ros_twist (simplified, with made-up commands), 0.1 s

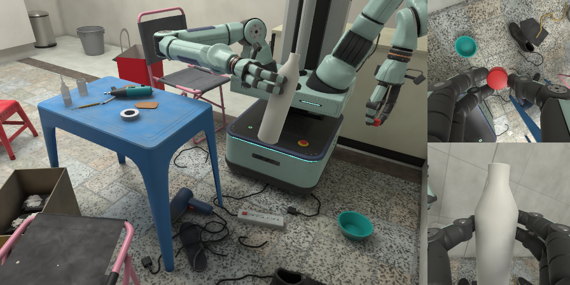R 609 140 698, 33 94 0, 90 -32 28, 50, tips 0 -42 176, 15 31 177, -15 31 177. L 419 376 578, 21 -6 -98, 94 -28 22, 23, tips 0 24 176, 15 -25 178, -15 -18 178. Camera 1383 371 1011, -72 -43 -54, -52 86 2

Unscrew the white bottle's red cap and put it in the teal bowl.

right_twist: {linear: {x: 0.021, y: -0.226, z: 0.069}, angular: {x: 0.12, y: 0.25, z: -0.25}}
right_gripper: {position: 0.036}
right_thumb: {thumb_x: 0.000, thumb_y: 0.000, thumb_z: 0.000}
right_index: {index_x: 0.000, index_y: 0.000, index_z: 0.000}
right_middle: {middle_x: 0.000, middle_y: 0.000, middle_z: 0.000}
left_twist: {linear: {x: -0.077, y: 0.058, z: -0.207}, angular: {x: 0.06, y: 0.08, z: 0.00}}
left_gripper: {position: 0.008}
left_thumb: {thumb_x: 0.000, thumb_y: 0.000, thumb_z: 0.000}
left_index: {index_x: 0.000, index_y: 0.000, index_z: 0.000}
left_middle: {middle_x: 0.000, middle_y: 0.000, middle_z: 0.000}
